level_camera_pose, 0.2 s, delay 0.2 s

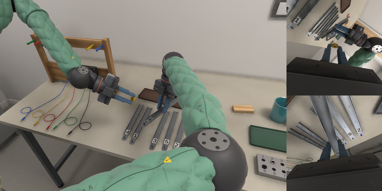R 40 573 646, -24 94 -23, 69 0 -72, 23. L -89 481 615, 86 52 -4, 49 -79 37, 21. Camera 679, -5 61 79, 100 8 0
R510643411476594477569500428023 L478620404586552496549421537021

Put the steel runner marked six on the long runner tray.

R519637411470594485545500411000 L480620404580560502546436562016
